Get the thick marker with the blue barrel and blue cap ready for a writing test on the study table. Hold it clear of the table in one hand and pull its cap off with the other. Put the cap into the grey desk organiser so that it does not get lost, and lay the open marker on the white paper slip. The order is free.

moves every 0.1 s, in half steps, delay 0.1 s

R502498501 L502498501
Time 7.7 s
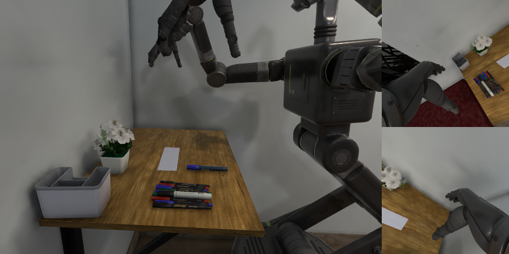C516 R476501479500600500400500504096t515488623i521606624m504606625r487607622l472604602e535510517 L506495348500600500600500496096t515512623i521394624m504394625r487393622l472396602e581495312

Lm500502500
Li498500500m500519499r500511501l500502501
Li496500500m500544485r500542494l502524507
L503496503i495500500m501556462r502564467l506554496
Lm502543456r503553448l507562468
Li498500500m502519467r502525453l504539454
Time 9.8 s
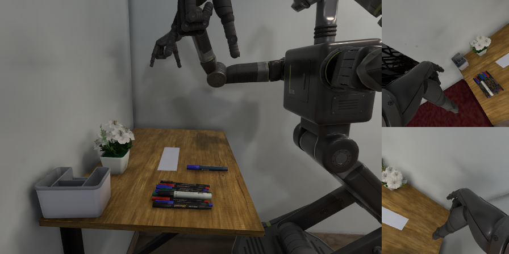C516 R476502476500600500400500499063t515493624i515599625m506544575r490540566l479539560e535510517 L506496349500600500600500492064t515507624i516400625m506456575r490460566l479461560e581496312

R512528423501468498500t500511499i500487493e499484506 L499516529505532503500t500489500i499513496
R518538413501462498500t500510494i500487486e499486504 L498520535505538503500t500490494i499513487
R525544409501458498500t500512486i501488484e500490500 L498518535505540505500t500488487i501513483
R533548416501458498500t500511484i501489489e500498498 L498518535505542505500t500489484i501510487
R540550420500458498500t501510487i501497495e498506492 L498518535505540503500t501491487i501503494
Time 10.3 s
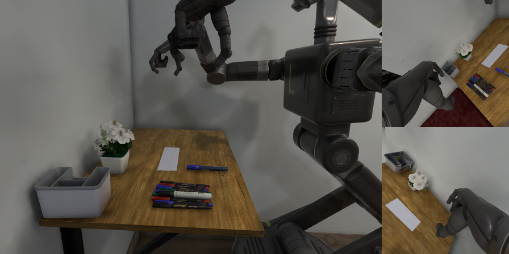C516 R481512455502600504405503468033t516512613i516577608m506544575r490540566l478539560e535507518 L505501357498600505592504461034t516488613i516422609m506456575r490460566l479461560e582498312

R543554425500460498500i500497499e499510496 L498520535505540503500i500504498
R548560428501458498500i500498500e500520490 L497518538505540503500t500497497
R550560436501458498500i500499500 L496518536505540505500t500498499i500501500
R555562439501458498500t500506499i501495498m500500498r500500499l500500499 L498520535505540505500t500495499i500503499m500500499r500499499l500500499
R556564443501460496500t500502500i500499500m500500499r500500501l501500500 L498520533505540505500t500499500i500501500m500500499r500499500
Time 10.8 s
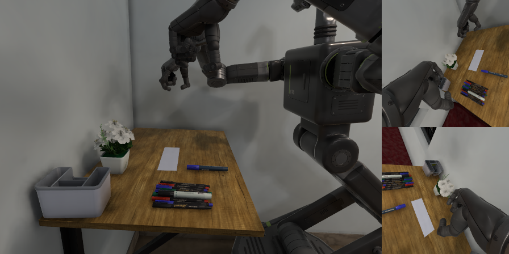C516 R492527437502600506423506436024t516519606i517573607m506544574r490540566l478539560e535513515 L504507366497599510572509431025t516481606i516425607m506456574r490460566l479461560e579501313

R559566446501460496500t500504500i501495499r500500499l501500499 L498520535505540503500t500497499i500504499r500500499
R560568452501460498500t500508499i501491498m500500497r500500497l501500498 L496518536505540503500t500501500i500499500m500500501r500500501
R562568458501460498500t500499501i500502501m500500501r500500501l500500501 L496518536503540503500m500500501
R562572460501460498500r500500501l500500501 L498520535503540503500i500498501
R563574462501460498500t500495501m500500502r500500502 L498520535505540503500
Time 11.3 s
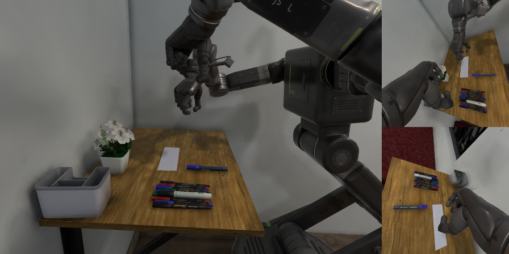C516 R507545424502600509450509414019t516523606i517571607m506544574r490540566l479539560e537525511 L503512375499599514543513411024t516480606i517426607m506456575r490460566l478461559e572505316

R562576466501460498500 L498518535505540503500
R559576471501460498500 L496518534505540503500
R555582474501460498500 L496520536505540505500e461510526
R552584479501460498500 L496520536505540503500e464510528
R540576486501466498500 L499516531503534503500
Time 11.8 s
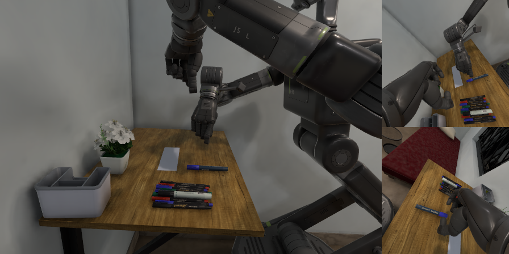C516 R521566416501599512484512402022t516521607i517573608m506544574r490540566l479539560e541536507 L502518383502598519509518402024t516480606i517426608m506456575r490460566l478461559e563508322

R523558494501474498500 L499512523502526501500
R510534498500484498500 L501506514502516501500
hold
R502500501
hold
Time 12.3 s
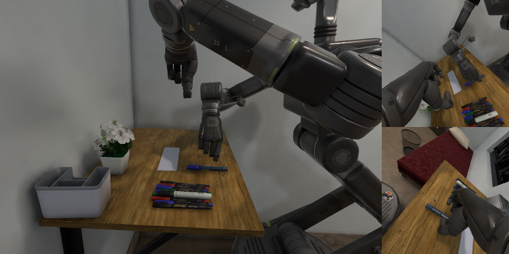C516 R524574415500599512497512401022t516521607i517573608m506544574r490540566l479539560e543540506 L502520386503598520496520402024t516480606i517426608m506456575r490460566l478461559e559510326

hold
L500498502
hold
R501496504
hold
hold
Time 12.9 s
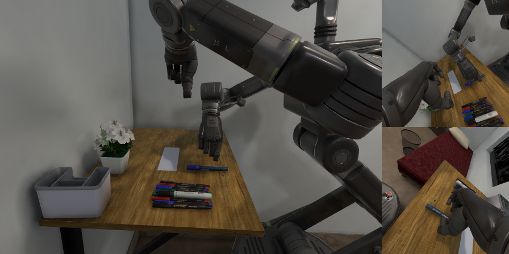C516 R524574416501599512496512401022t516521607i517573608m506544574r490540566l479539560e543540507 L501520386503598520497520402024t516480606i517426608m506456575r490460566l478461559e559510326

R502496501
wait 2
R500522500t500503500i500497500
R498546500t501505500i500495500
R498556500i500495500
R498548500i501495500
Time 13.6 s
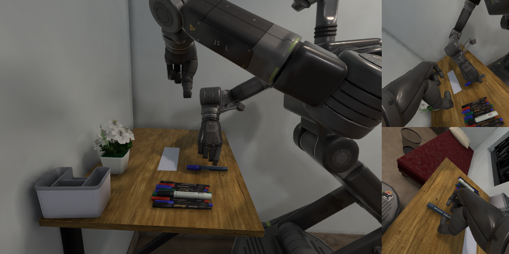C516 R524581415501599512496512401016t517525607i517569608m506544574r490540566l479539560e545543507 L501520386503598520497520402024t516480606i517426608m506456575r490460566l478461559e559510326

R500538502i500495500
R500526502t500501500i501495500
R500514502t500502500i501495500
R500506502t500503500i501495500
Rt500504500i500495500
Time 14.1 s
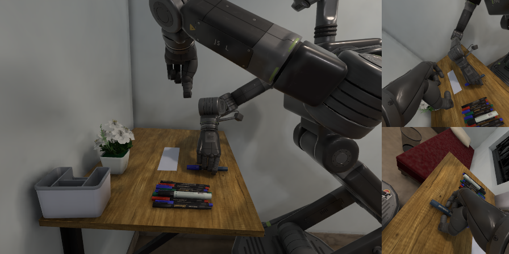C516 R523587415500599512496512401010t517528607i518562607m506544574r490540566l479539560e547545506 L502520386503598520497520402024t516480606i517426608m506456575r490460566l478461559e559510326

Rt500504500i500496501
Rt500504500i500496501
Rt500501500i500498501
Rt501502498i501497498r500500499l500500499
Rt501506496i501493496m500500497r500500497l500500497
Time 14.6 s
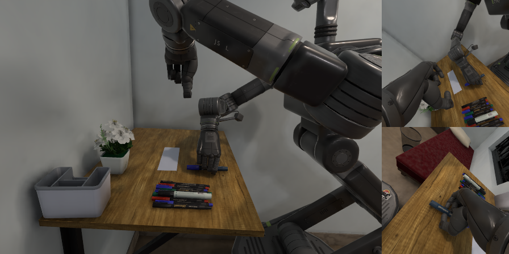C516 R523587415500599511496511401005t517531607i518559608m506544574r490540566l479539560e547545506 L501520386503598520497520402024t516480606i517426608m506456575r490460566l478461559e559510326

Rt501510495i502491495l501500497
R503496503m500500497r500500497 L500498510500502500500
R503484503t501510496i502490496m500500497r500500497l501501497 L496502524500508502500
R500468502500504502500m500500497 L492510543500516502500
R497452503500508508500i501489495m500500497r500500497e484476504 L488516561500524502500
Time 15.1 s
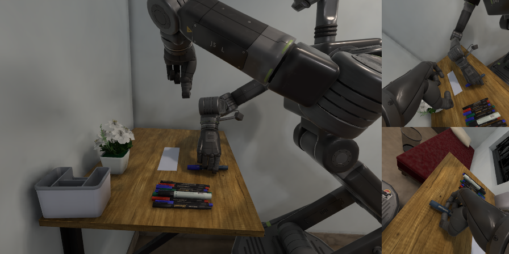C516 R523585415500599512495512401003t518533606i519558608m506544569r490540561l479540555e546545507 L500521390504598520491520402024t516480606i517426608m506456575r490460566l478461559e556510328

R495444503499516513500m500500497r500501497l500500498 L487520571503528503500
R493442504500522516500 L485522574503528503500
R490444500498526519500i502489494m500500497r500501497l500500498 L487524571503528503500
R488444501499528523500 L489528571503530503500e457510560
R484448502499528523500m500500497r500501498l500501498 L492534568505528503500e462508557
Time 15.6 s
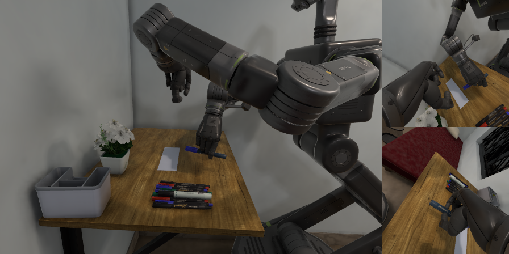C516 R520572416488598513475509404003t518533606i518558608m506544565r490541557l479540552e543539508 L497527408507597521467522408024t516480606i517426608m506456575r490460566l478461559e544514343

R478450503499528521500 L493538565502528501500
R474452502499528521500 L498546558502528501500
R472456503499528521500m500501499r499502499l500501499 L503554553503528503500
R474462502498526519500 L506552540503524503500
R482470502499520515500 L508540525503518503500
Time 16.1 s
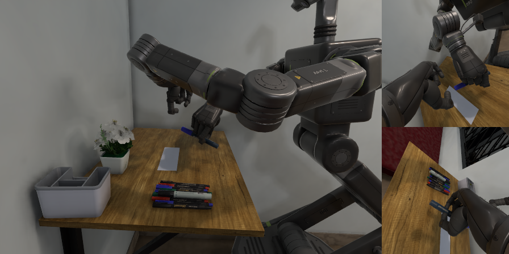C516 R513560416474595516451502413003t518533606i518558608m506545563r490543556l478542551e541535505 L496540422511597522446524420024t516480606i517426608m506456575r490460566l478461559e538518356

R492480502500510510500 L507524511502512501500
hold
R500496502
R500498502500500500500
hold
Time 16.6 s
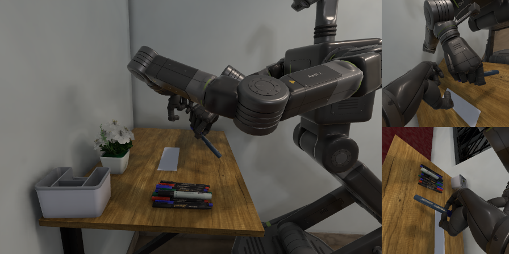C516 R511558416471594518447500415003t518533607i518558608m506545562r490543556l478542550e540534504 L497543423511597522441525423024t516480606i517426608m506456575r490460566l478461559e537520357

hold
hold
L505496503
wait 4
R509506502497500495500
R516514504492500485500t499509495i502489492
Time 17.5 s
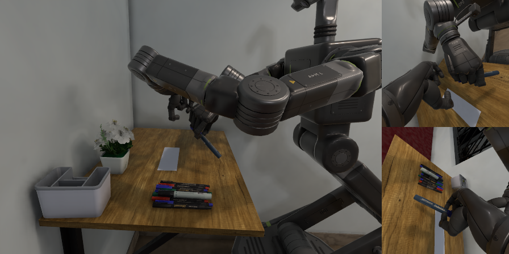C516 R511558416471594518447500415003t518533607i518558608m506545562r490543556l478542550e540534504 L497543423511597522441525423024t516480606i517426608m506456575r490460566l478461559e538520357

R518528508486500477500
R515538511483500471500
R509546510480502470500
R501550512480502470500
R495552512480500470500
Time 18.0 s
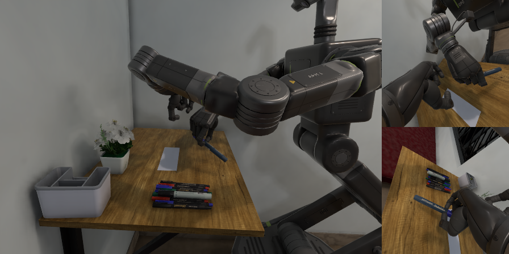C516 R515567417492600505447500415003t518533607i518558608m506545562r490543556l478542550e546543510 L497543423511597522441525423024t516480606i517426608m506456575r490460566l478461559e538520357

R491550513480500470500
R488548511480500470500
R490550509480500470500
R493540506484500475500
R497528505490500484500
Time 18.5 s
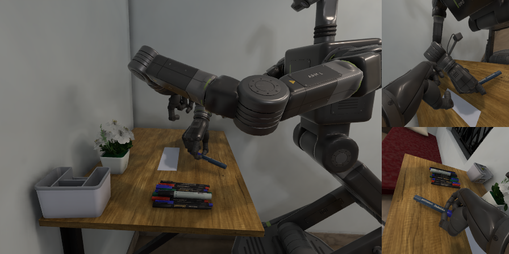C516 R513581419519597488447500415003t518533607i518558608m506545562r490543556l478542550e552550514 L497543423511597522441525423024t516480606i517426608m506456575r490460566l478461559e538520357

R501520504494500493500
R502520501
R502518501
R500510500
hold
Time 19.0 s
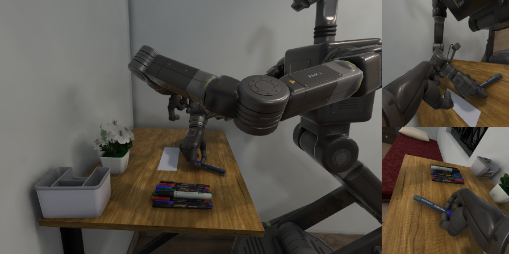C516 R513586419524596484447500415003t518533607i518558608m506545562r490543556l478542550e553553514 L497543423511597522441525423024t516480606i517426608m506456575r490460566l478461559e538520357

R502500501
hold
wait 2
Rt499504498i501494497
Rt501500500i500499500
Rt500499500i500501500
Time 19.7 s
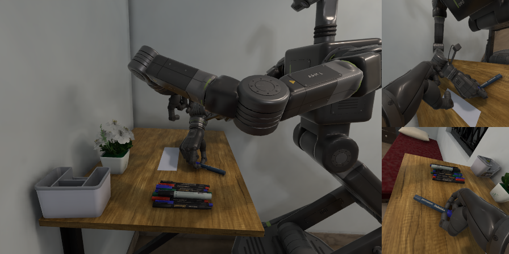C516 R513587419524596484447499415003t518533607i518558608m506545562r490543556l478542550e553553514 L497543423511597522441525423024t516480606i517426608m506456575r490460566l478461559e538520357

Rt500498500i500502500
Rt500497501i500502500
Rt500496501i500503500
Rt499492500i499509499m500499504r500498504l500499503
Rt498490500i498512499m500499506
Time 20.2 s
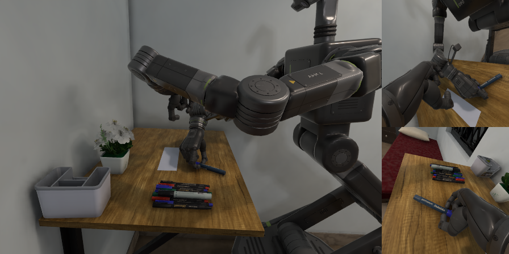C516 R513587419524596485447500415011t518528607i518563608m506545563r490543556l478541551e553553514 L497543423511597522441525423024t516480606i517426608m506456575r490460566l478461559e538520357

Rm500501507r500498507l501498506
Rt499497499i499505500m500500506r500500504l501499503
Rm500500505r500500503
Rm500499504r500500502l500500502
Rr500500502
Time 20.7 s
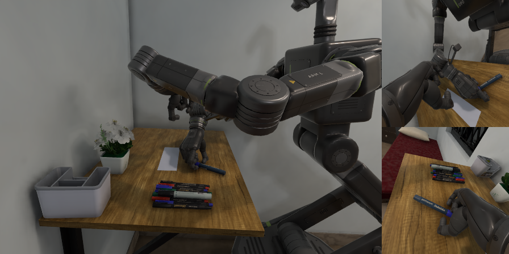C516 R513587419524596485447499415022t516521606i517573607m506544573r490541563l478540557e553553514 L497543423511597522441525423024t516480606i517426608m506456575r490460566l478461559e538520357

Rm500500502r500500502
Rm500500501r500500502l500500502
hold
R502492500l501500501
R502486500r500499501l501500501e490490502
R506476499502500501500
R512470497509500504500 L502496501
